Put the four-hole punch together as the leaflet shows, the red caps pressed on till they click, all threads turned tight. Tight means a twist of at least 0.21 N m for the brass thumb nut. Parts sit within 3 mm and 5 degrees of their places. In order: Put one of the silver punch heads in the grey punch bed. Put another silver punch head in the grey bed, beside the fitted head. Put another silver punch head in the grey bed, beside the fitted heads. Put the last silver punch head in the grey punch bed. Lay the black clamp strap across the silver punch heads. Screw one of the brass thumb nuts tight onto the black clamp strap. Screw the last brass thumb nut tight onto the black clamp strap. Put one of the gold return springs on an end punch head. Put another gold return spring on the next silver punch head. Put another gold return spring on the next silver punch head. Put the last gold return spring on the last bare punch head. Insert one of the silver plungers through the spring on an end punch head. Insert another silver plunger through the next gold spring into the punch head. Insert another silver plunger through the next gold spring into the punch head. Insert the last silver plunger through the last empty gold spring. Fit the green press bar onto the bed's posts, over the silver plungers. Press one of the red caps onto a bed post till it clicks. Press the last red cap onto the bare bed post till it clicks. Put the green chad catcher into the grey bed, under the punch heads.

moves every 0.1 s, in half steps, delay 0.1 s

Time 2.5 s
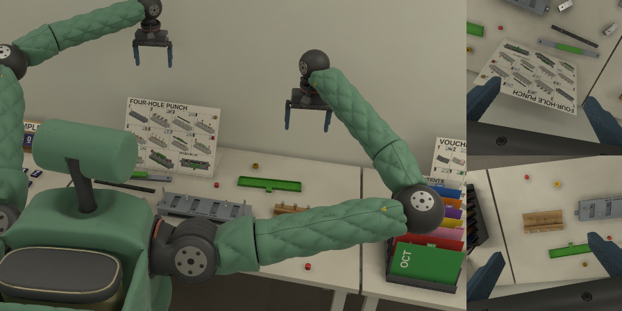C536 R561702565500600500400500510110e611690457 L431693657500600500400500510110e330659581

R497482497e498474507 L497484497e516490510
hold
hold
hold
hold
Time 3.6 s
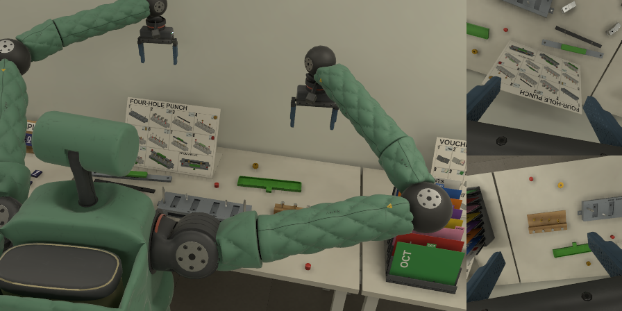C536 R567699561501600500401501512110e616686450 L439691656500600500401501512110e338654582

B495463472
B496466474
B497475480
B498487489
hold
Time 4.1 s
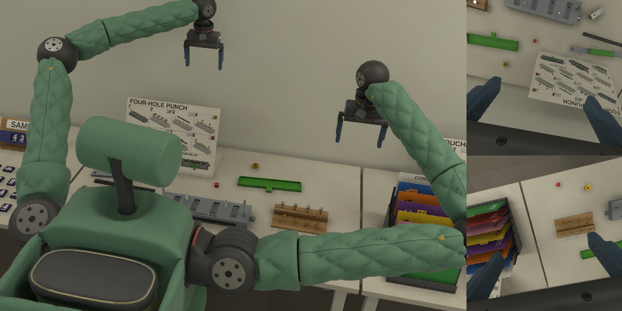C536 R598701541499600500402499521110e633685428 L479691647499600500402499521110e367654584

hold
hold
hold
hold
hold
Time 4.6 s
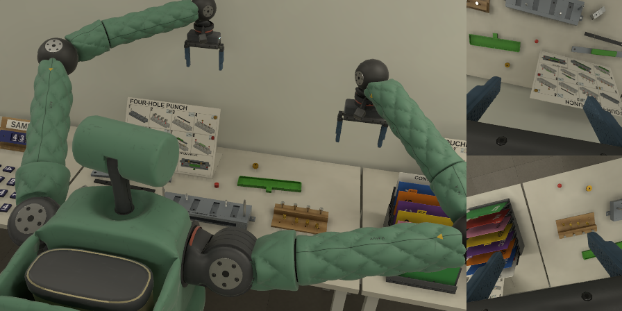C536 R596700541500600500402500522110e634685426 L479691648500600500402500522110e370654584

hold
hold
R490494501
R496496498
L495496491
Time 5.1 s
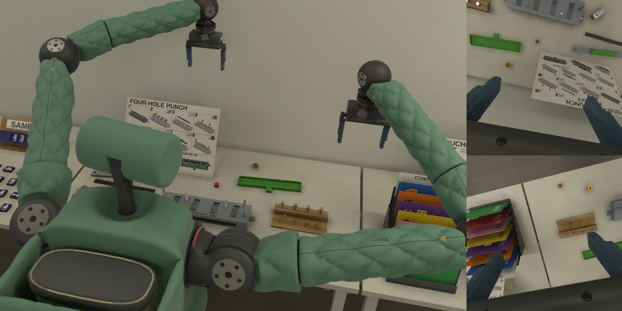C536 R597700541500600500402500522110e634685427 L479691647500600500402500522110e369654584

L487496482500502500460
L470514470500504500460
L450542459500508500460
L436566452500514500460e433534501
L431580446500518500474e426538499
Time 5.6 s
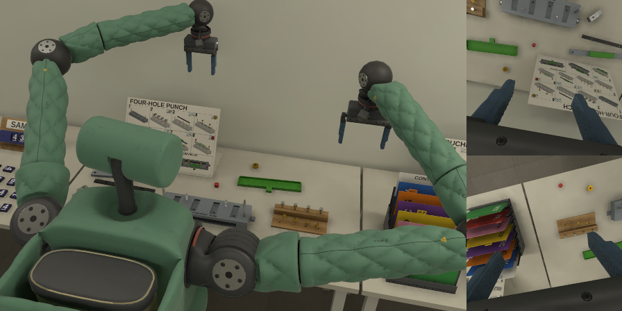C536 R598700540500600500402500522110e634686426 L474696642499600500403499525070e360656584

L430588441499520498500e426544499
L433592439499522498500e425550498
L436590442500522500500e434550496
L436588442498522501500e434550493
L431590440498524501500e434552490
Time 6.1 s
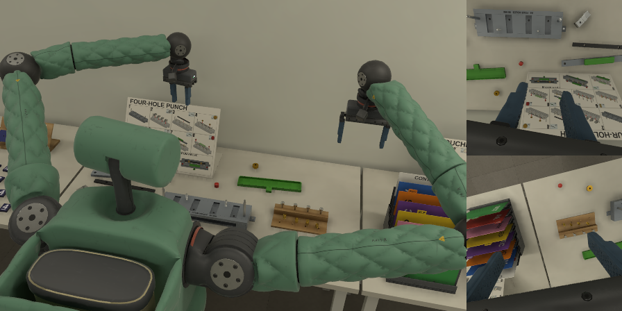C536 R597700541500600500402500522110e634686426 L456719627500600501410500543044e337667581

L430590441499524498500e434554487
L431588443499524498500e437554485
L430592441500524500500e438556482
L433590442500526500500e441554479
L433592442498526501500e438554476
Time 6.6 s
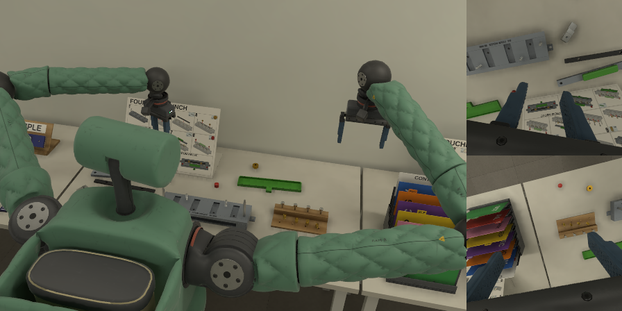C536 R597700541500600500402500522110e634686426 L437744612500600501421500562044e316680576

L433590442498524501500e441552474
L433592442499524498500e443552469
L433588442499524498500e446550467
L430590441500524500500e446552464
L430592441500524500500e449550461
